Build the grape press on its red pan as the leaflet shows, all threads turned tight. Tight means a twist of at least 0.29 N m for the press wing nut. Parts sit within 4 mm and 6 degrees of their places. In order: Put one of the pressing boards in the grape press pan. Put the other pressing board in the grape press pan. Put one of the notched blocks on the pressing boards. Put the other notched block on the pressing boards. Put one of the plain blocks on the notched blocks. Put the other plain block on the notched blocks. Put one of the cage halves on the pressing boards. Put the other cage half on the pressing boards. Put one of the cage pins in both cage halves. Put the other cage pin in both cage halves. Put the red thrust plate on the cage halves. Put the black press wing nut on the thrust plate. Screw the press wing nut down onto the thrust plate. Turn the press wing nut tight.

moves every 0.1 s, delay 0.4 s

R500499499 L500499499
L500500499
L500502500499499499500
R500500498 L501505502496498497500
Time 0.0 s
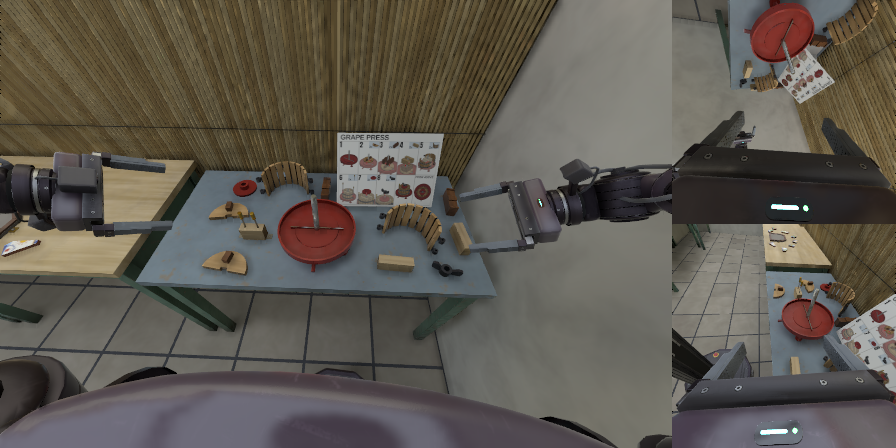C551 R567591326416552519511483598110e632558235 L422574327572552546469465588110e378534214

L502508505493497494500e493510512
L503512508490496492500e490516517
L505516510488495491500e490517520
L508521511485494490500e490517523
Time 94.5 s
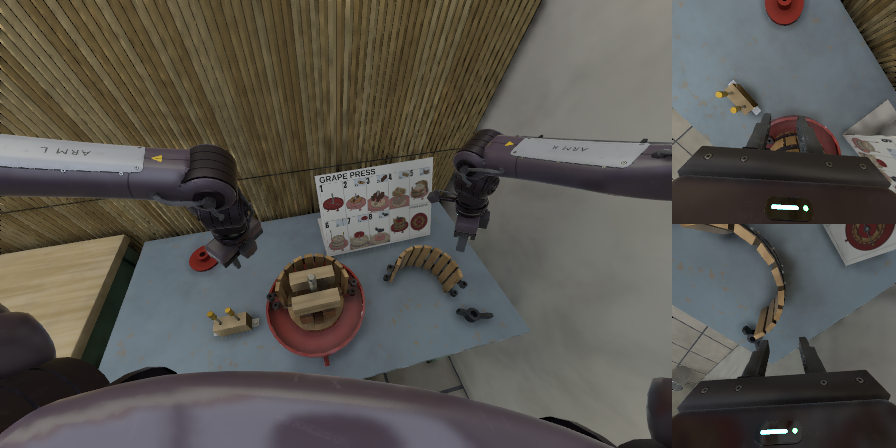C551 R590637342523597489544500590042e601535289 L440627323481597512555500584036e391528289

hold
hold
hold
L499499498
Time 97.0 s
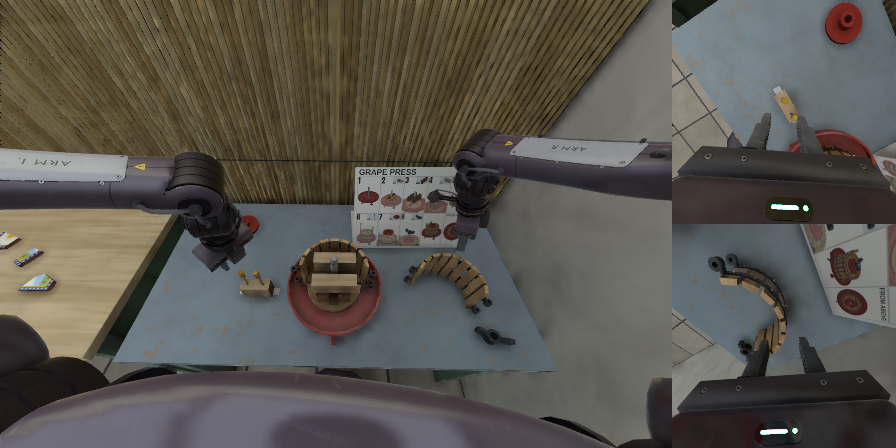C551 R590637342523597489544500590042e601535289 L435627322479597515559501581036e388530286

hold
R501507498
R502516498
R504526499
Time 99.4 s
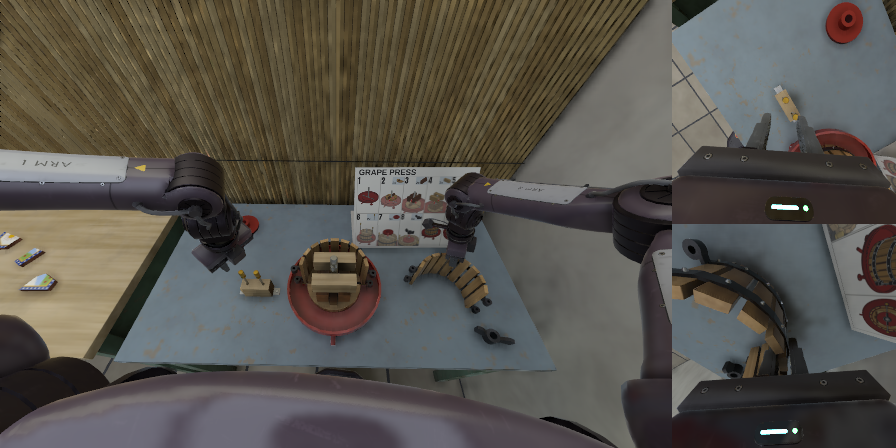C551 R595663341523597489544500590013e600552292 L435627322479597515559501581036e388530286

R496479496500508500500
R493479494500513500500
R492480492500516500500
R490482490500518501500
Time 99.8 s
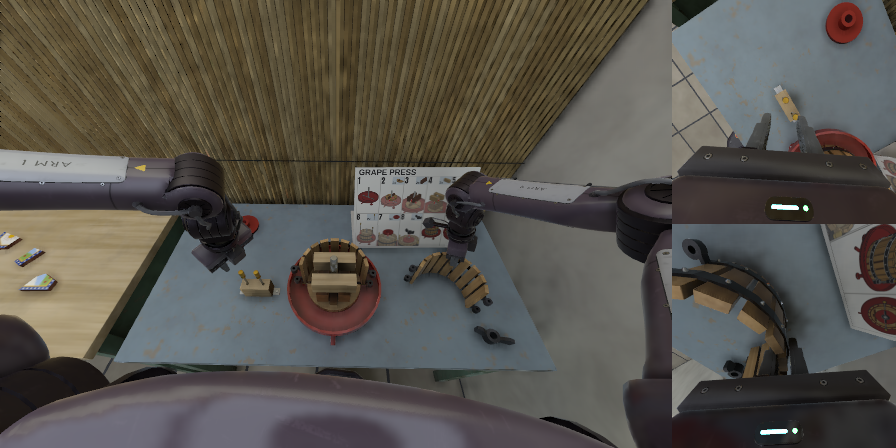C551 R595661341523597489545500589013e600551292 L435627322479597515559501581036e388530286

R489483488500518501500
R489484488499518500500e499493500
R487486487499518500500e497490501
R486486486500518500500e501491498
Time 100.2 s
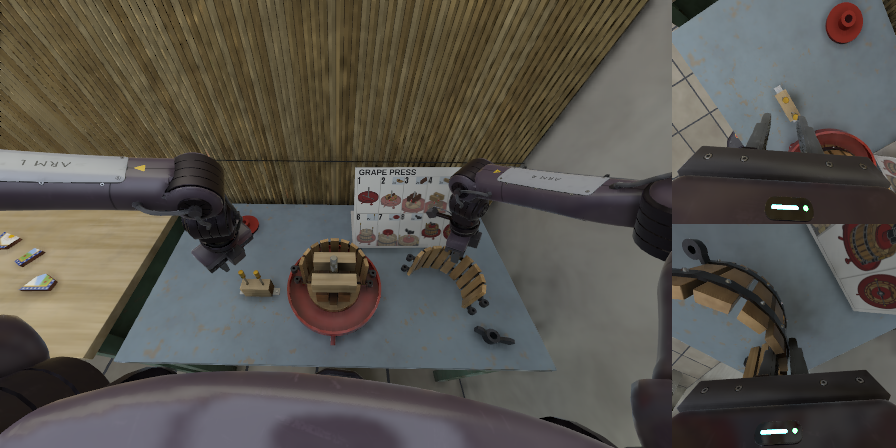C551 R592653339520597485562499578013e602548291 L435627322479597515559501581036e388530286

R486486485500518500500e501491498
R485487484500518500500e502492497
R485489483500518500500e503494496
R484489483500518501500e502490496
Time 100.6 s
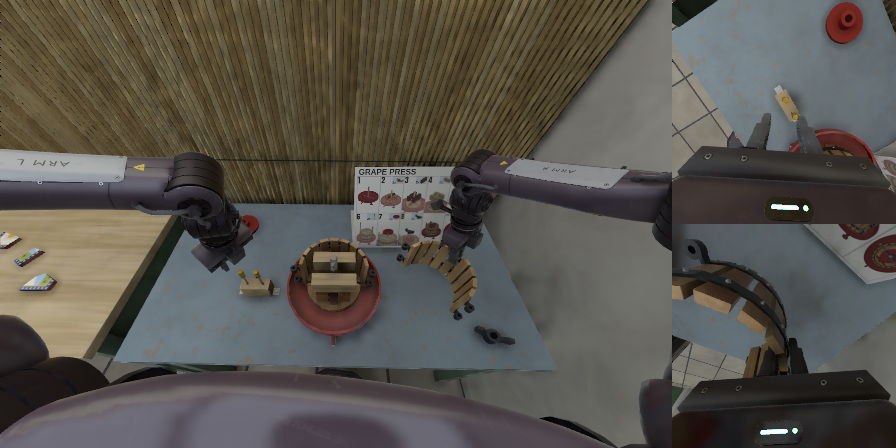C551 R586646333514597480584499555013e605543288 L435627322479597515559501581036e388530286

R483489482499519501500e503491495
R481489481499519501500
R481490480500518500500
R481491480500518500500e504493494
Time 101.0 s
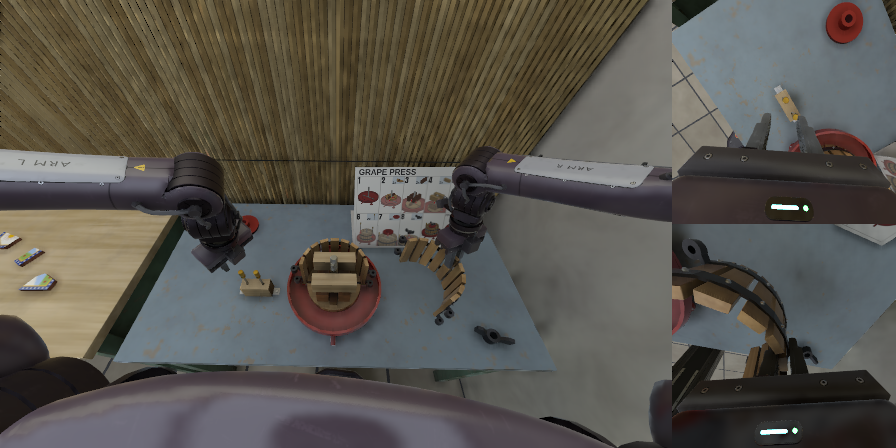C551 R580642327509597477594499533013e606540286 L435627322479597515559501581036e388530286

R479492480500518501500e504493494
R478492480500518501500
R477493479500518501500
R477493478500518500500
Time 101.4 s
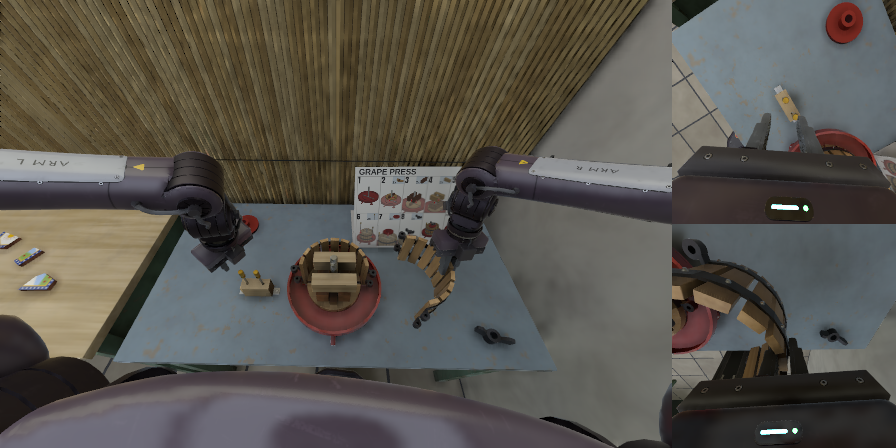C551 R571637318501597475600499501013e610537282 L435627322479597515559501581036e388530286

R476494478500518500500
R474495479500518501500
R473496480500518501500
R472497480500518501500
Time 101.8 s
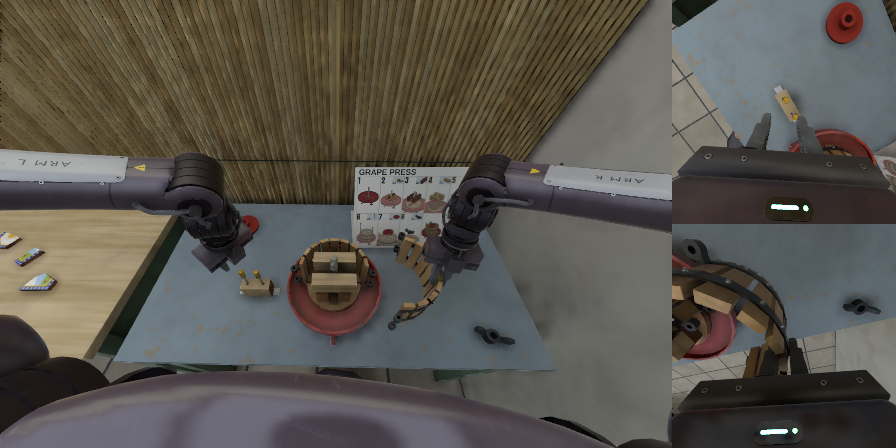C551 R562635310495597476597500477013e613537279 L435627322479597515559501581036e388530286

R472498480499519501500
R471498481500519501500e497503503
R470499482500518500500
R469500484500518500500
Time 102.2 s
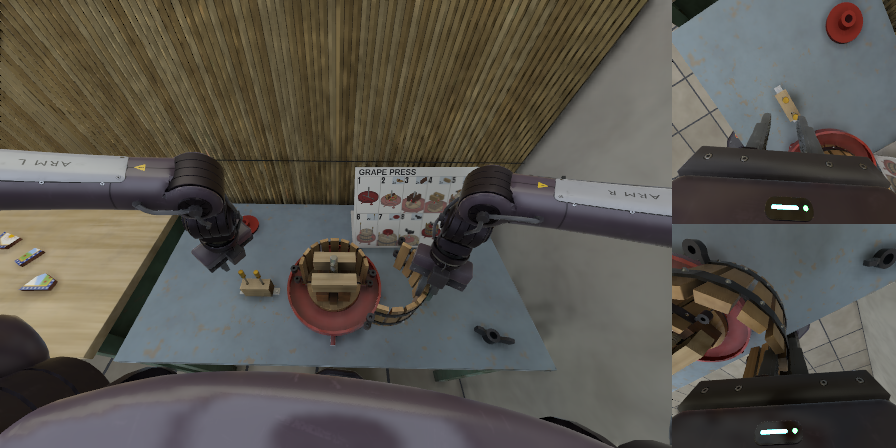C551 R551634302488597479587500451013e615540276 L435627322479597515559501581036e388530287

R467501486500518501500
R467502488500518501500
R467502490500518501500
R467503492501518501500
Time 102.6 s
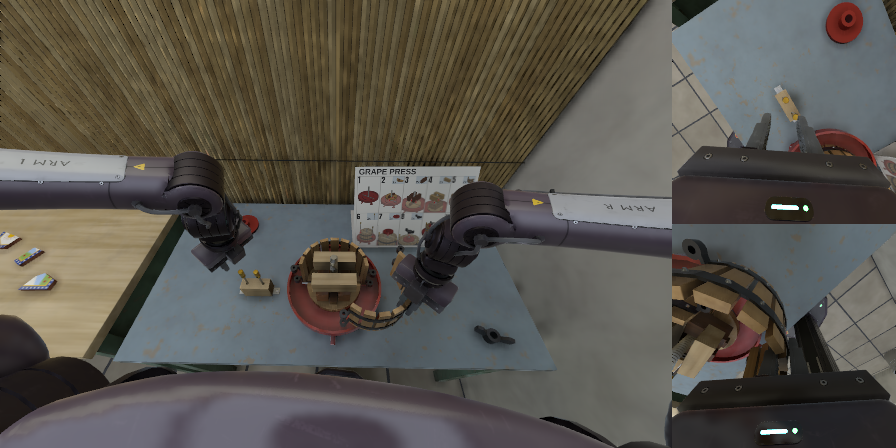C551 R538633294483597482570499428013e614541278 L435627322479597515559501581036e388530287

R467504496501519501500
R467505499500519500500
R466505504500518500500
R467505507501518501500
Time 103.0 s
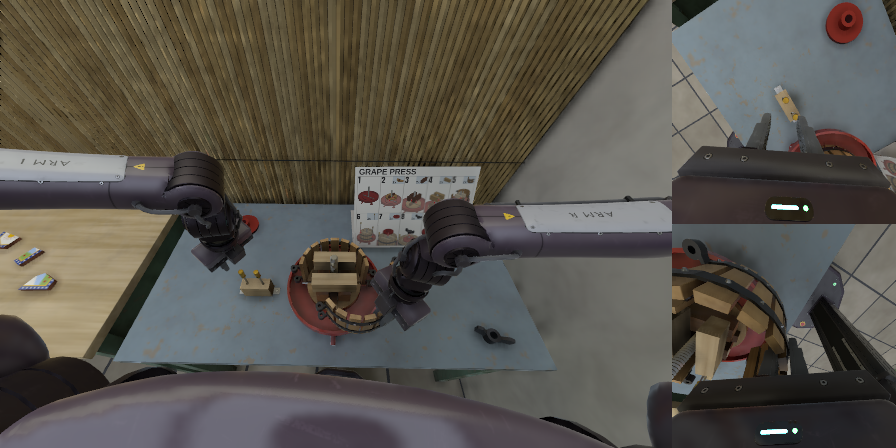C551 R523635289478597488547499412013e609545285 L435627322479597515559501581036e388530287

R471505510501517501500
R475505511500514500500
R482503509500511500500
R489501505501507501500
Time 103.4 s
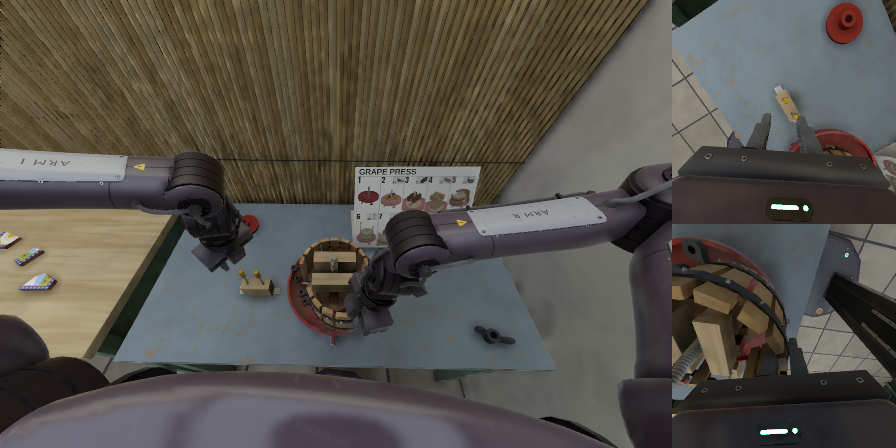C551 R506638290476597496517500401013e594551296 L435627322479597515559501581036e389530286

R495500502501504501500
R499499500501501500500
R501498499
hold
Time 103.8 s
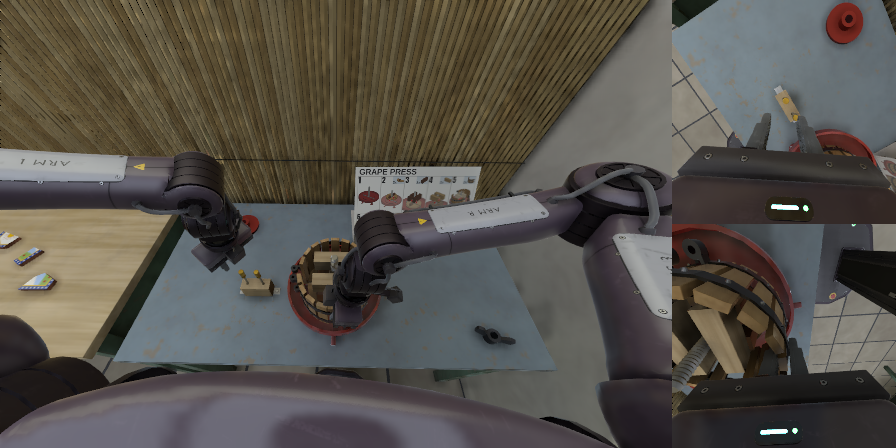C551 R498640294475597499500499400013e587553300 L435627322479597515559501581036e389530286

hold
hold
R502499499
R503499500
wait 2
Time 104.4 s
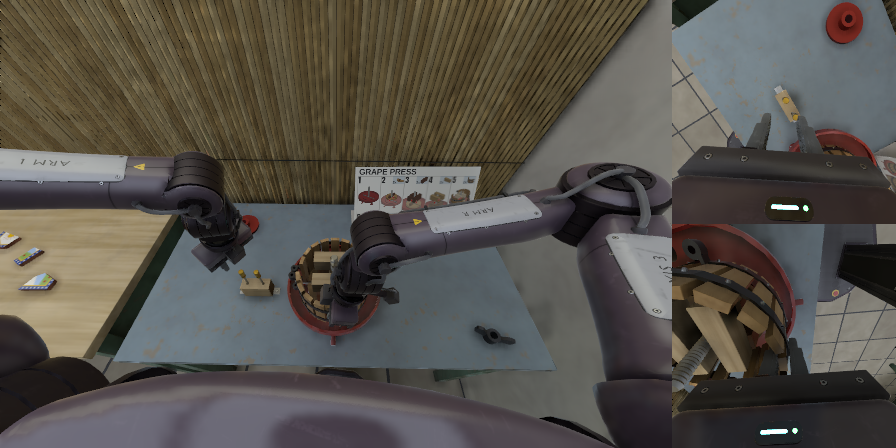C551 R497641295475597500498500400013e585554301 L435627322479597515559501581036e389530286

hold
R500505499501501500500
R500512499
R500514499501501501500
R501511499
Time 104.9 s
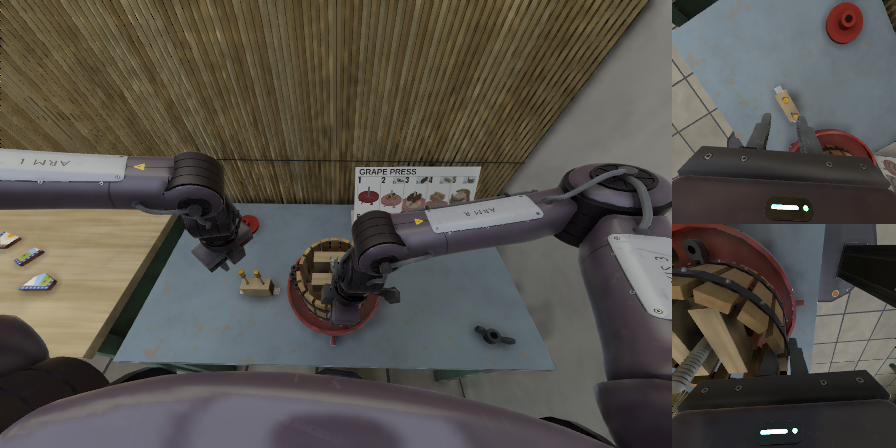C551 R498641295475597500498500400013e586554301 L435627322479597515559501581036e389530286

R501507501
R501504503
R501501505
R501500506
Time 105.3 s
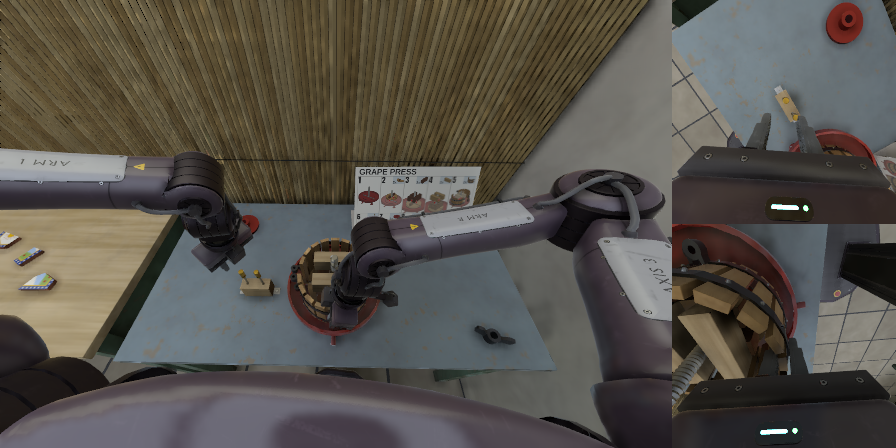C551 R497645295475597501497500400013e585557301 L435627322479597515559501581036e389530286

R501500507
R501500508
R502500508
R502500506e499495501
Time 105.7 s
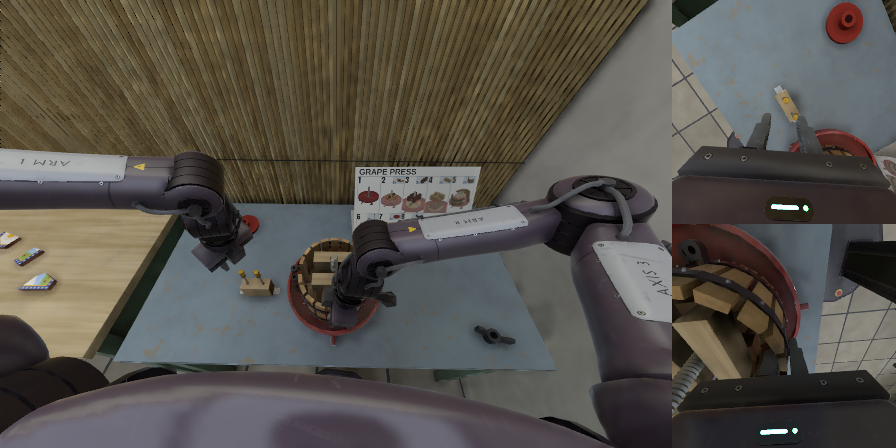C551 R497648297474597501497500400013e585559301 L435627322479597515559501581036e389530287

R501499504e498496501
Re498501500
hold
hold
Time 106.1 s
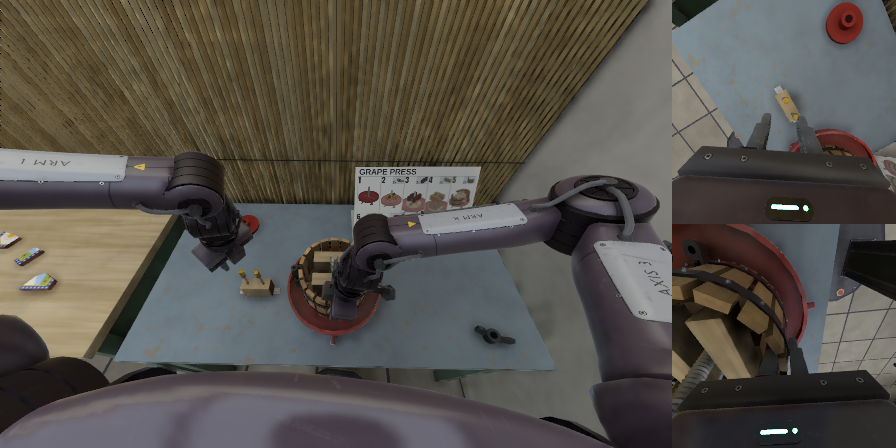C551 R497648300474597500497500400013e586558301 L435627322479597515559501581036e389530287

R501501498500500500517
hold
hold
hold
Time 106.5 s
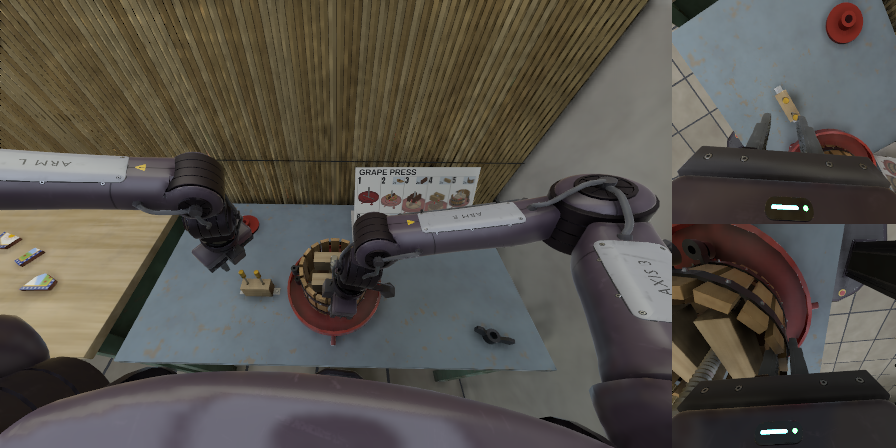C551 R497648301475597501497500400013e585558301 L435627322479597515559501581036e389530287

hold
hold
R501497498
R501490498
R501481499
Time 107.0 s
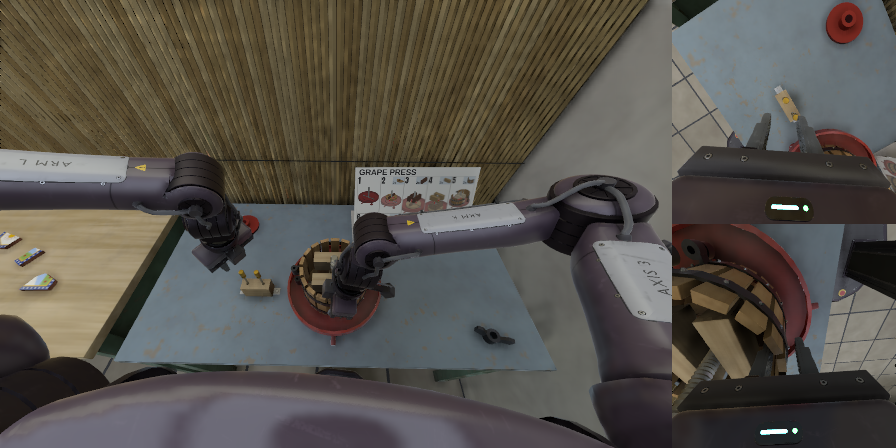C551 R497649301475597501497500400030e585558301 L435627322479597515559501581036e389530287

R500472499
R500468499e502480500 Le501500501
R501473499
R501480499
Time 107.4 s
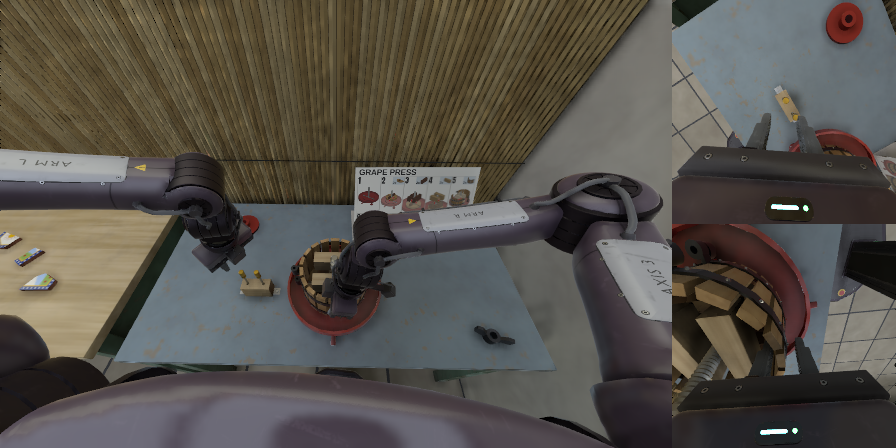C551 R497645301475597501497500400030e586556300 L435627322479597515559501581036e389530287

R501489499
hold
hold
hold
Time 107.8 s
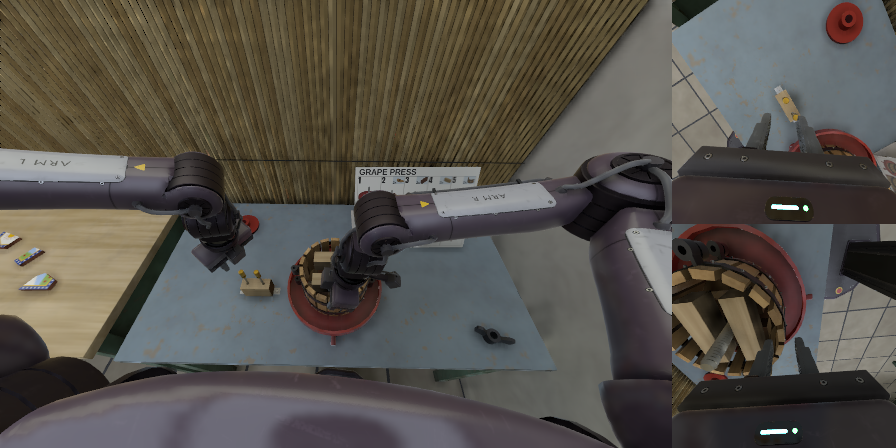C551 R497633301475597501497500400030e587549300 L435627322479597515559501581036e389530287

R509499497500497500500 L499507500
R519498496500493499500 L498516502
R530498495500488499500 L497525504
R538499493500485499500 L497531505501500500500
R543501493500483499500e534493478 L496532505
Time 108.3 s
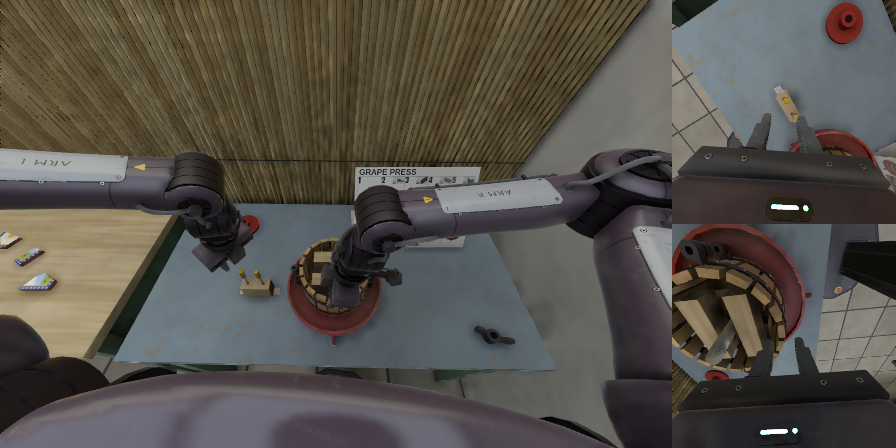C551 R497632301475597501497500400030e587549300 L435627322479597515559501581036e389530287

R545502492500482498500 L495529504e501520507
R545502492501482498500 L495525503e497524503
R544503492501481498536 L496521502e497523502
R543504492501481498500 L497516501e499516502
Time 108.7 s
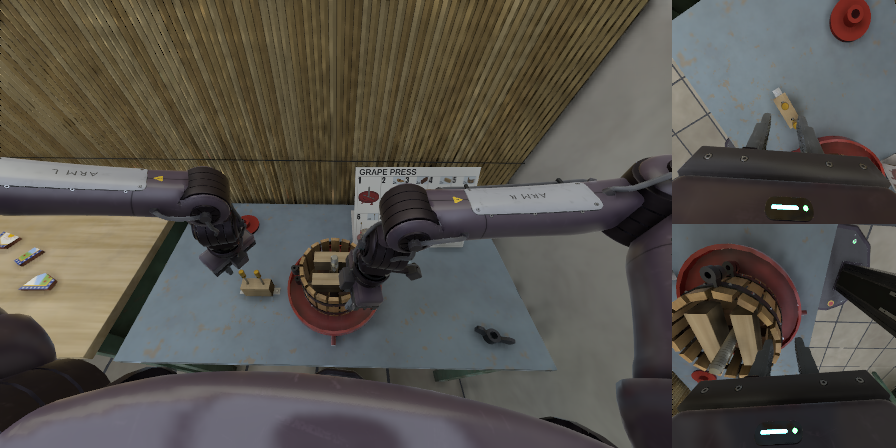C551 R512632299477597496517500401030e601546292 L433640324479597515559500581036e390536291

R542506493501481498500 L498512501500500500464e500512502
R541507494500481498500 L499506500e500507501
R540506495501481498500 Le501501501
R538507494501482499500
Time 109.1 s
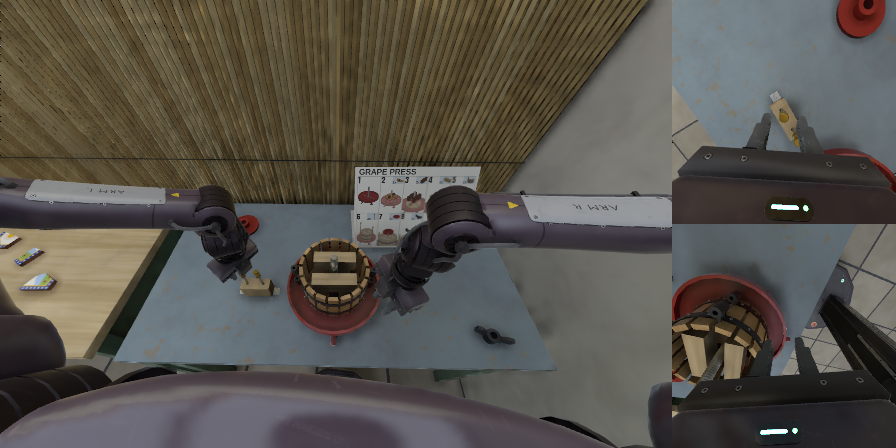C551 R531633296481598491544501410030e614545280 L431651326479597515559500581036e389545291

R536508494501482499500
R535508495502481498500
R533508495502481498500
R532508495501481499500
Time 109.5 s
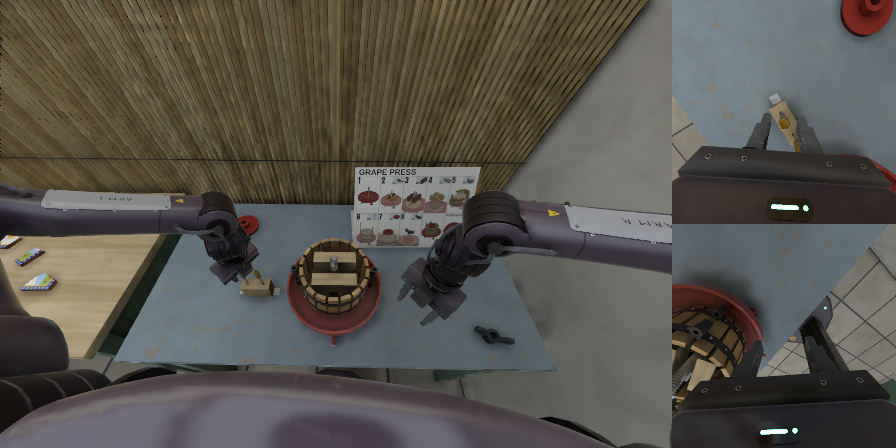C551 R547636294486598488565500424066e620545272 L430653327479597515559500581036e388546291

R530508496501481499500
R528508497502481499500
R527508497502481499500
R525508496502481499500e504501487
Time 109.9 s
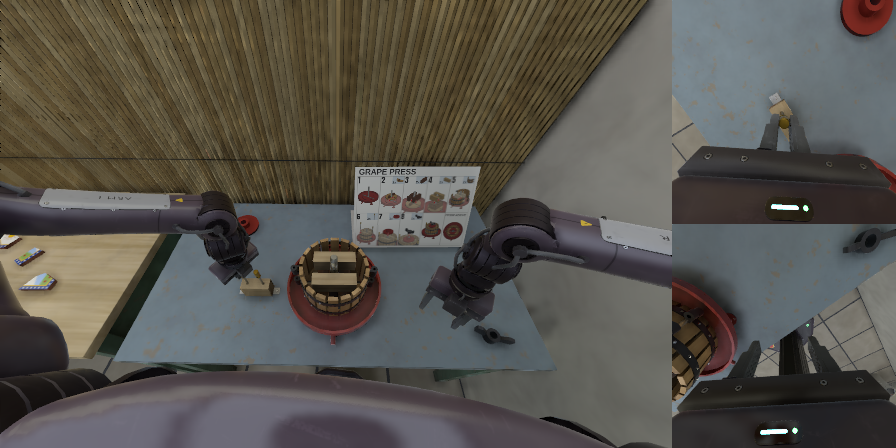C551 R562639292491599487583500445066e625546262 L430653327479597515559501581013e388546291

R524508497502482499500e504500488
R522507498502482499500e503500490
R521507497502481500500e502502489
R520507498502481500500
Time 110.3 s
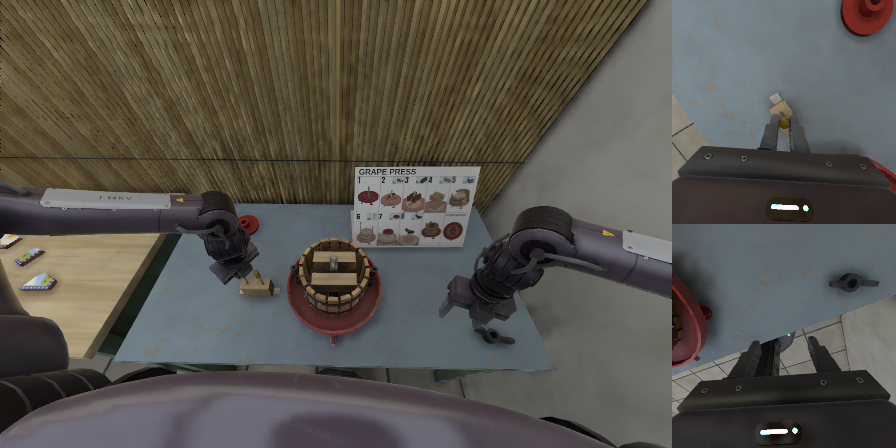C551 R575643291496599487596500471066e628548254 L430653327479597515559501581013e388546292

R519507498502481500500
R518506498502481500500
R518506498502482500500
R517506498502482500500
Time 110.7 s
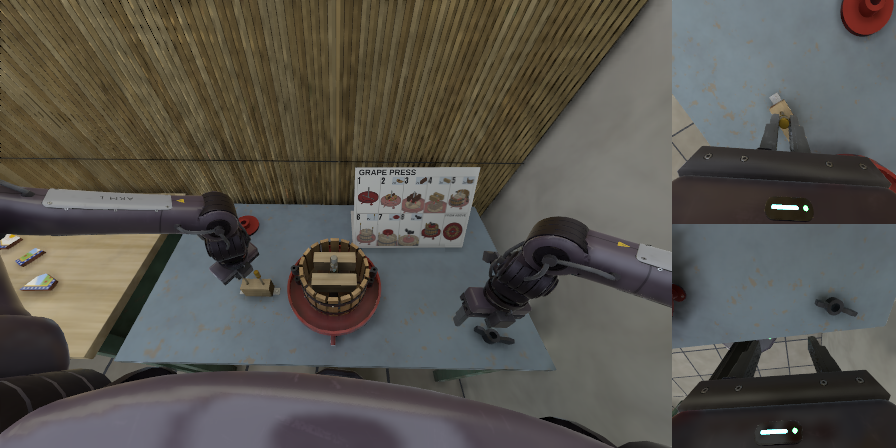C551 R585647291500599489600500499066e630549248 L430653327479597515559501581013e388546292

R516505499502481500500
R515505499501481501500
R515505499501482501500
R515505498502481501500
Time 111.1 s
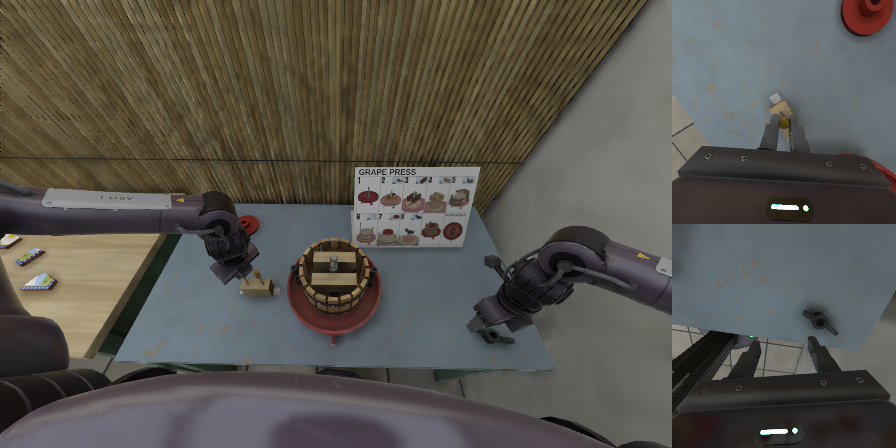C551 R594650290502600493595500530066e631551240 L430653327478597515559501581013e388546292

R515504498502481501500
R515504498501482501500
R515504499501482501500
R515504499501481501500
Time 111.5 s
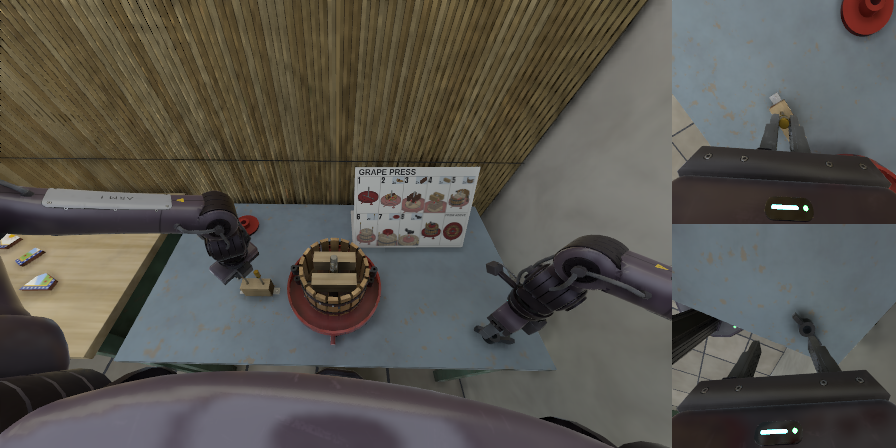C551 R600653290503600495585500553066e632552236 L430653327478597515559501581013e388546292

R514503499501481501500
R513503498501483501500
R511503498501485501500
R509502499501489501500
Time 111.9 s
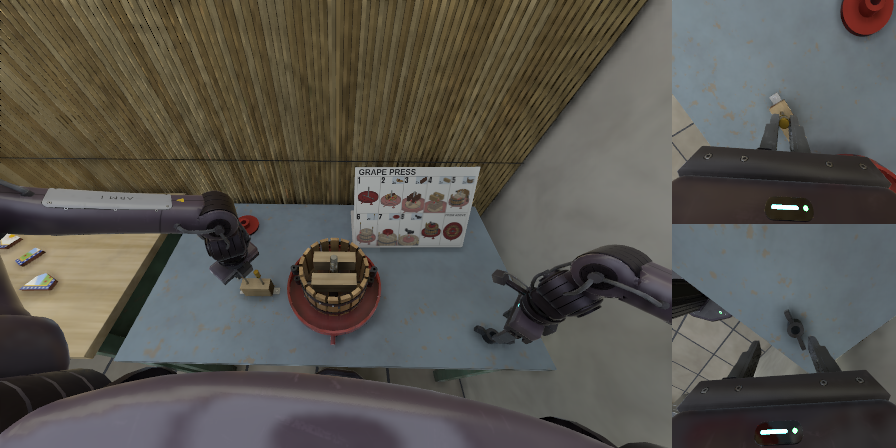C551 R608655290502600498564500577066e632554229 L430653327478597515559501581013e388546292

R506501499501492501500
R503500499
hold
hold
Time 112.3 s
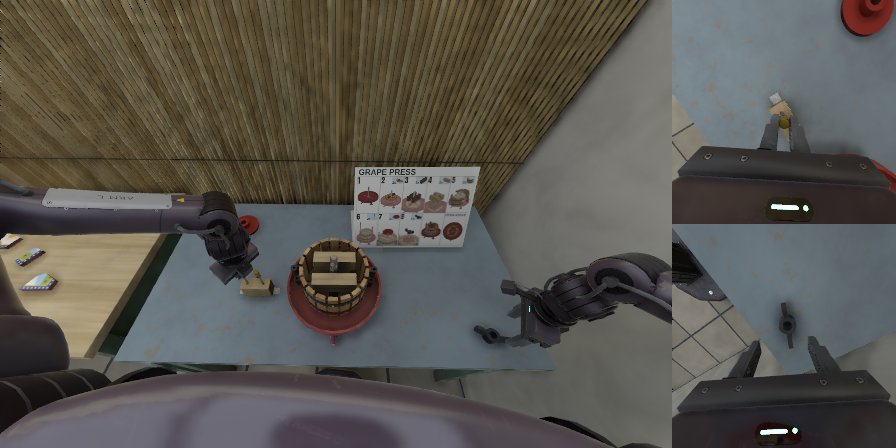C551 R613657290501600499545500589066e632555226 L430653327478596515559501581013e388546292

hold
hold
R499499499
R498499499
hold
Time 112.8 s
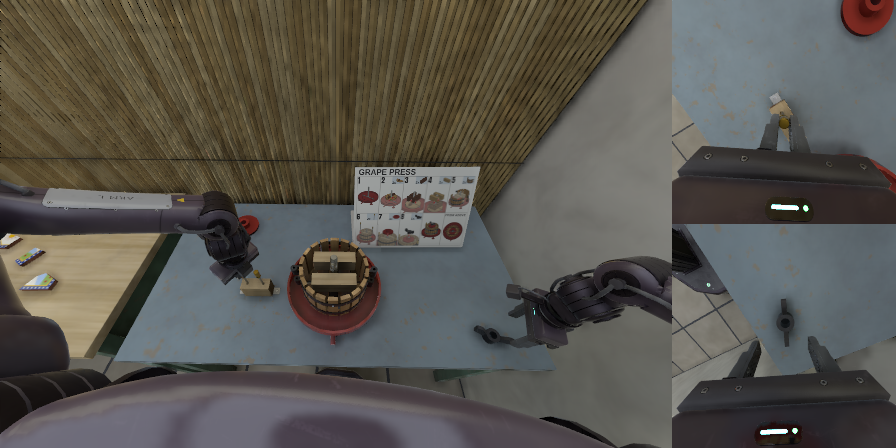C551 R615657290500600500538500592066e631555225 L430653327478597515559501581013e388546292

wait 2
L500491500
L501482500
L501475499
L500472499
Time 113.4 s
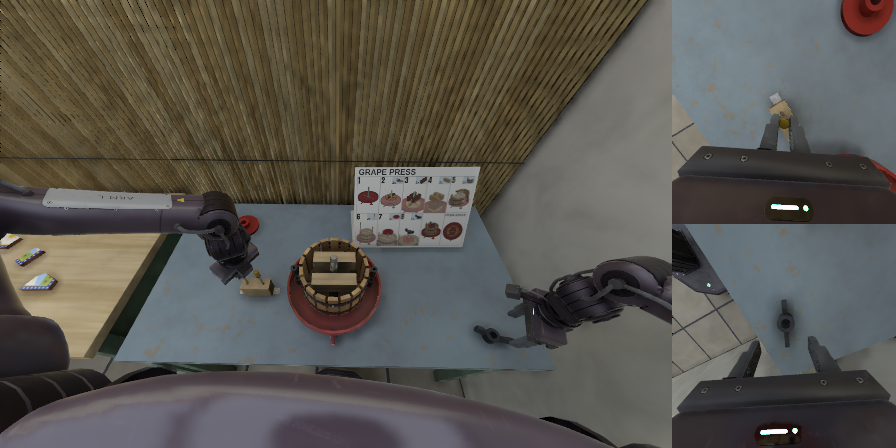C551 R614657290500600500538500592066e631555225 L430653327478597515559501581013e388546292

L499471499
L501471500
L510471505501503500500
L520472510500506500500e514480512
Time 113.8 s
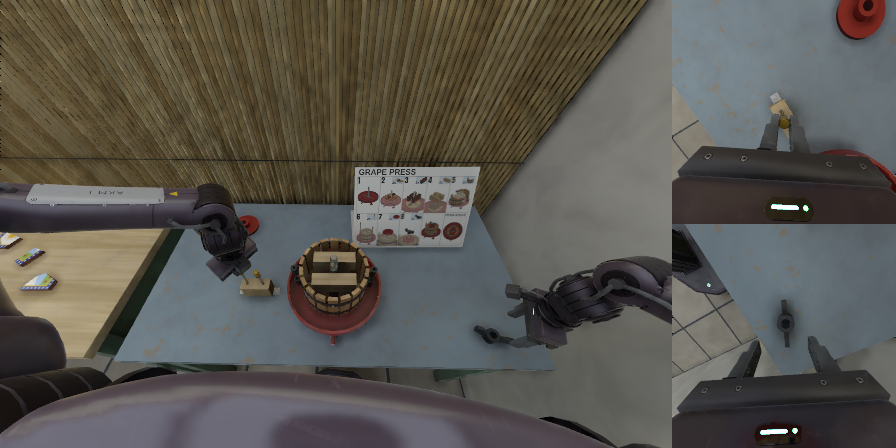C551 R614657290500600500538500592066e631555225 L431645327479597515559501581014e386543289

L529473513500510500500e524473518
L535473513500513500500e528469518
L538471507500514500500e528468514
L538470500500515500500e529465509
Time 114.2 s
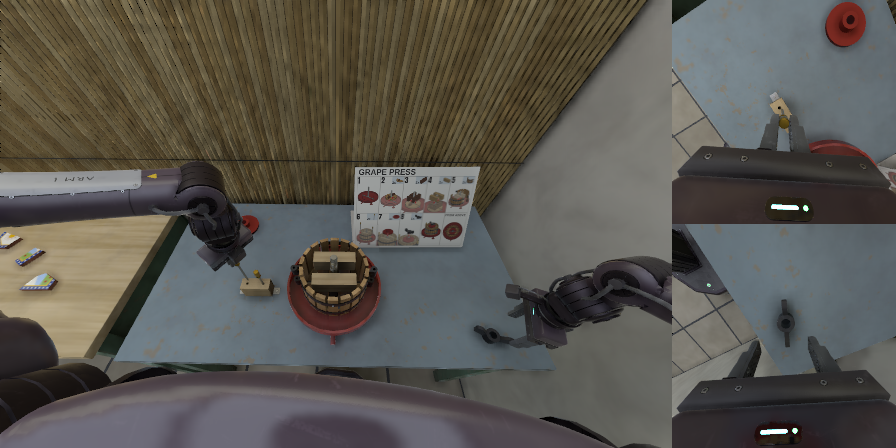C551 R614657290500600500538500592066e632555225 L434633329480596517562500579013e388537290

L537471491500515500500e527468504
L536473486500514500500e526468500
L533479484500511500500e525475501
L529484486500508499500e521484503
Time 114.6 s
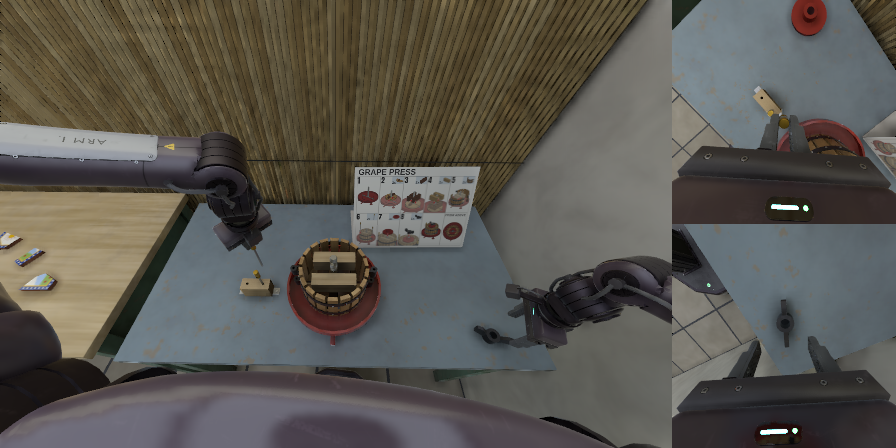C551 R614657289500600500538500592066e631555225 L449620333483596520576500565013e400522295

L522491489500506499500
L515495493
L507497496499501500500
hold
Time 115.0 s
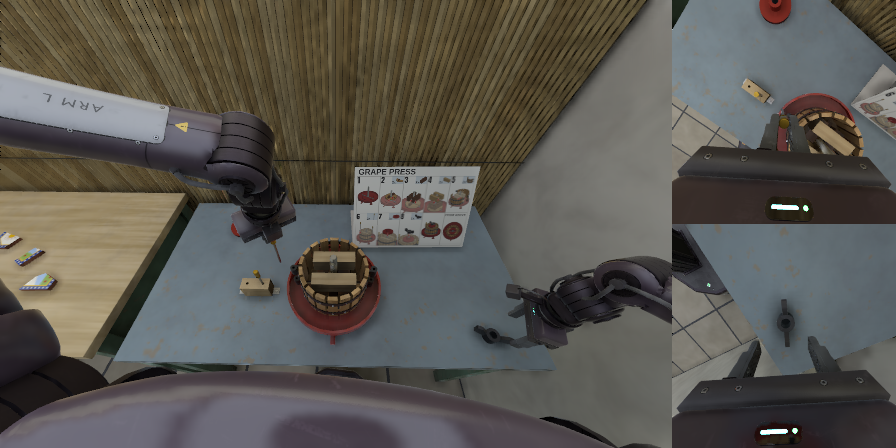C551 R614657290500600500538500592066e631555225 L463610329486596523586500551013e408513296

hold
hold
hold
hold
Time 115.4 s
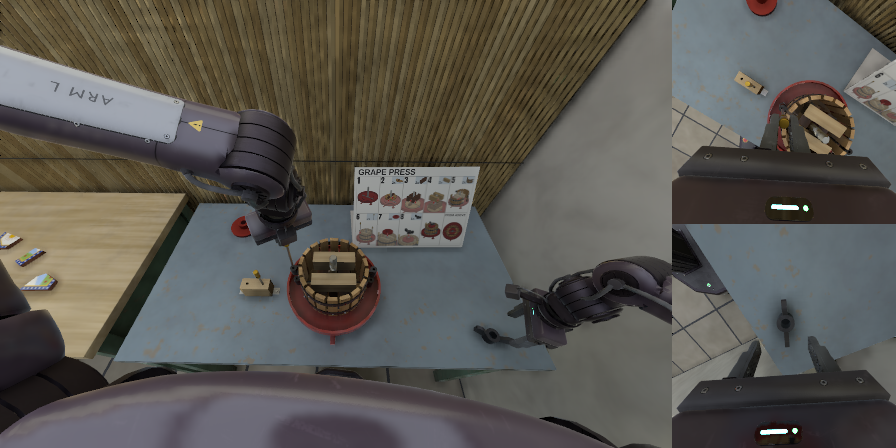C551 R614657290500600500538500592066e631555225 L471608325488597523589500546013e413510297

L498500500
hold
L498500499
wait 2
L498503499501500499500
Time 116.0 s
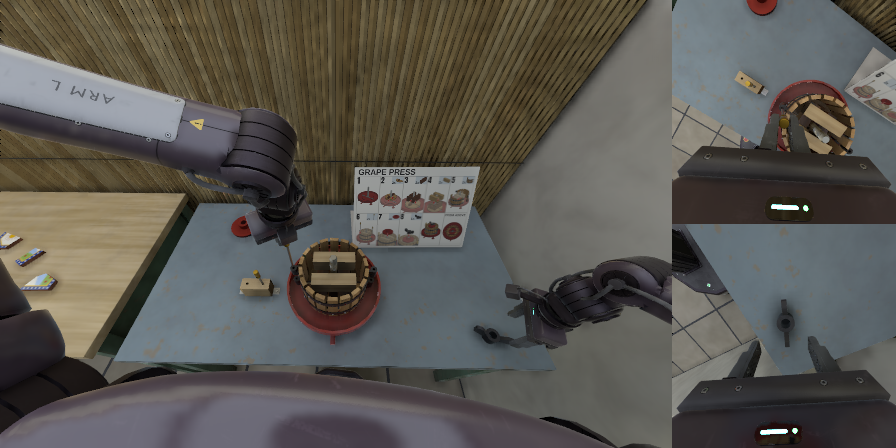C551 R614657290500600500538500592066e631555225 L471608326488597523589501546013e413510297

L498507499500500498500
L498508499500500498500
L498507499
L499507499
L499506499
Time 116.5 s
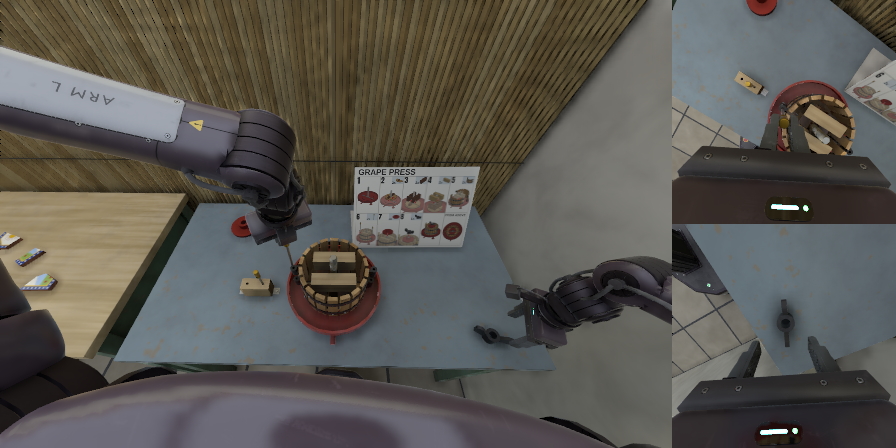C551 R614657290500600500538500592066e631555225 L470609326489597523589500546013e412511297

L499503499
hold
hold
L499503499
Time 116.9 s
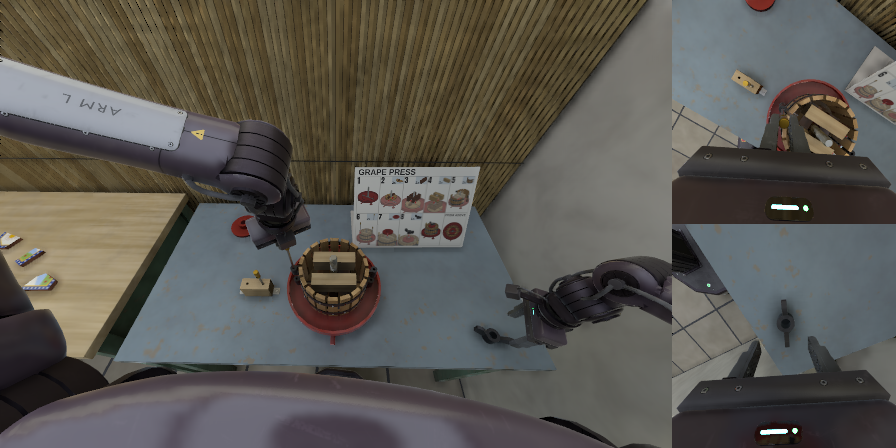C551 R614657290500600500538500592066e631555225 L470612326490597523589498546013e412513298

L499507499
L499509499
L499509499
L499509499
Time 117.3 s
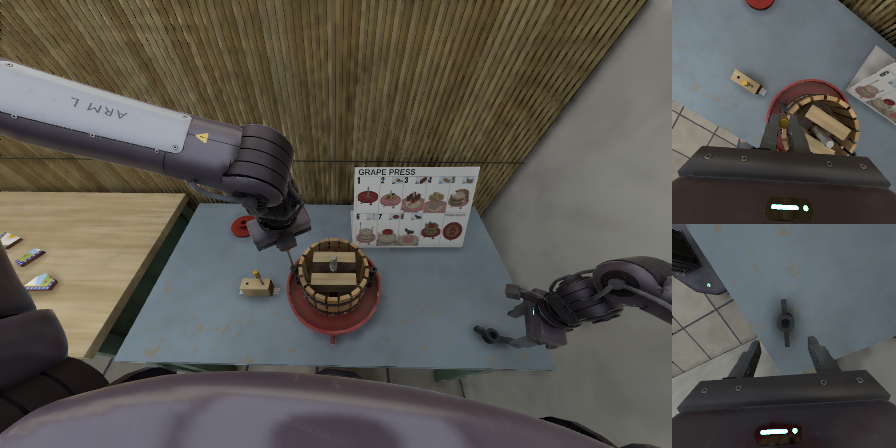C551 R614657290500600500538500592066e631555225 L470613326490597523589498546013e412513298

L499509499
L499510499
L498512499
L498515499
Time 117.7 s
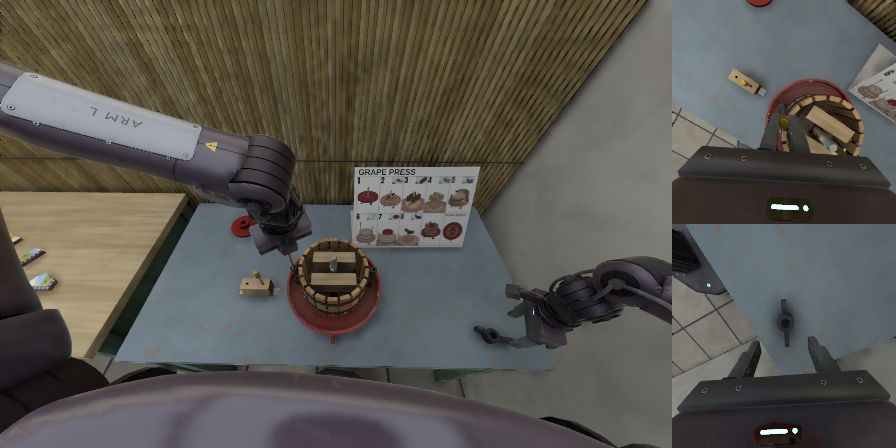C551 R614657290500600500538500592066e631555225 L470618326490597523589498546013e413515300

L499516499
L499514499
L499511499
L499510499
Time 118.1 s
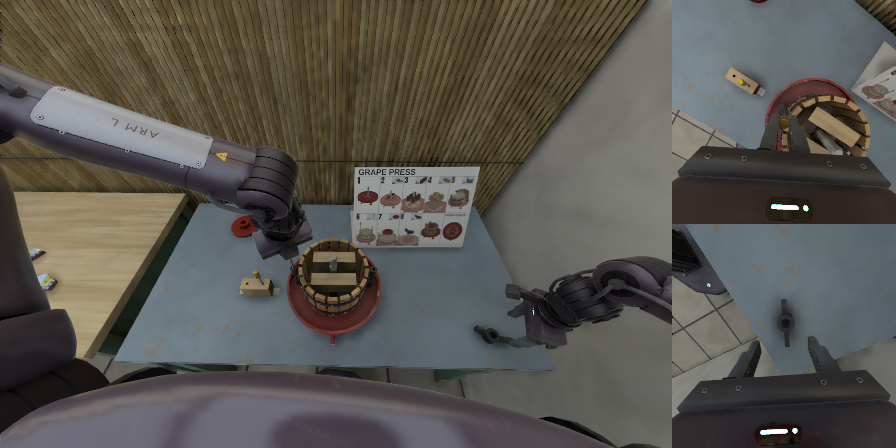C551 R614657290500600500538500592066e631555225 L470623326490597523589498546013e414518302

L499509498e504503503
L499509499e504503503
L499509499e503505504
L499510499e503507505
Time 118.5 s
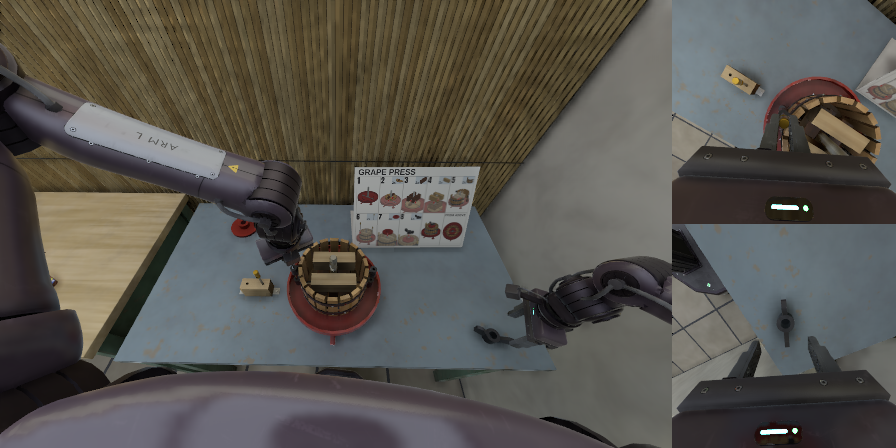C551 R614657290500600500538500592066e631555225 L470630326490597523589499546013e416522305

L499510498e504507505
L500509498e504505504
L500508498e504505504
L499505499e502503502
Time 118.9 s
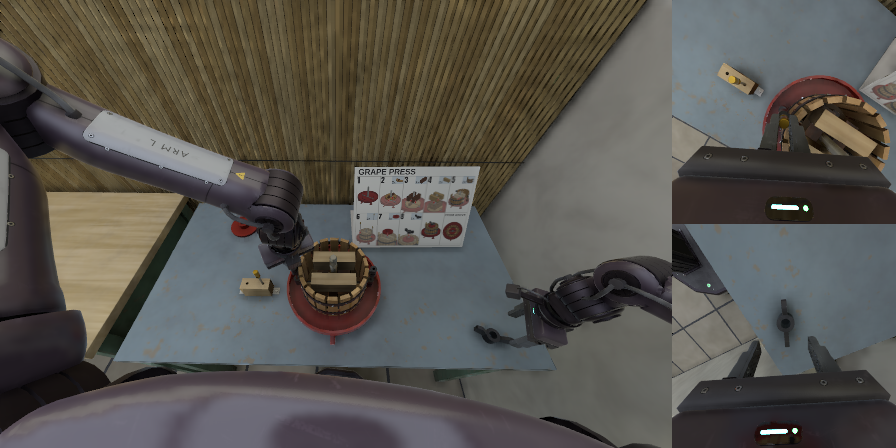C551 R614657290500600500538500592066e631555225 L470633326490597523589498546013e417523306

L499501499
hold
hold
L499500499500500499517
